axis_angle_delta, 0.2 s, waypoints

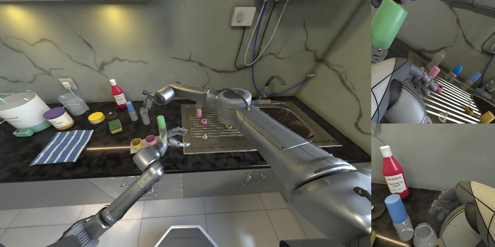R 765 236 991, -4 63 -77, 100 7 0, 61, tips 12 13 134, 26 89 135, 7 90 135, -11 44 71. L 550 -15 956, 19 -93 -30, -98 -20 0, 67, tips 12 -9 134, 25 -92 136, 7 -92 135, -12 -93 132. Camera 137 -1 1466, 71 -2 -70, -3 -100 0

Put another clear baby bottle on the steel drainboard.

right position: -0.1 0.9 -2.1; rotation: 0.08 -0.53 -0.85 0.4; gripper: 4.3; thumb: 0.2 1.1 0.0; index: 0.0 -1.1 0.0; middle: 0.0 -1.1 0.0; ring: 0.0 0.0 -0.1
left position: 0.0 0.0 0.0; gripper: 6.7; thumb: 0.0 0.1 0.0; index: 0.0 0.0 0.0; middle: 0.0 0.0 0.1; ring: 0.0 0.0 0.0
